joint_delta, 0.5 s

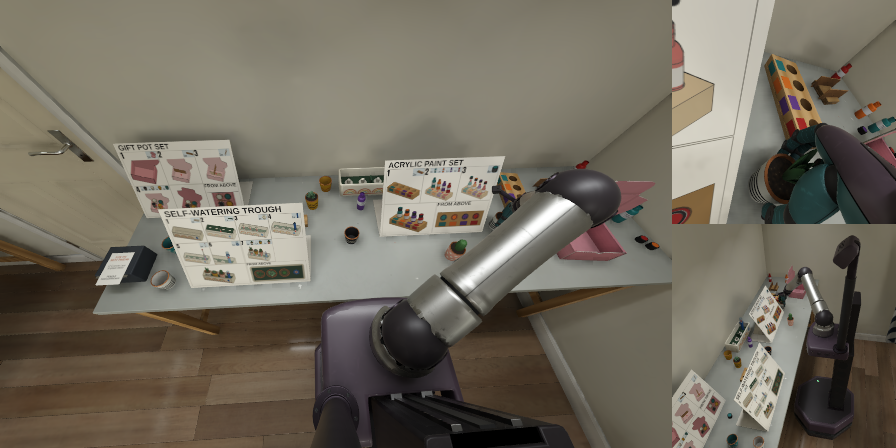R joints 58 61 6 71 -4 11 -3, 470 -542 856, 0 0 -100, 64 -77 0, 53, tips 15 12 124, 24 80 125, 6 81 125, -10 40 66, -21 39 60. Torso joints 716. Base. Camera 12 146 1589, 54 -3 -84, -6 -100 0

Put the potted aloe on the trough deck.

R500499500500500500500479t500514498i499492499m500492498r500500497l500500498 B500500500
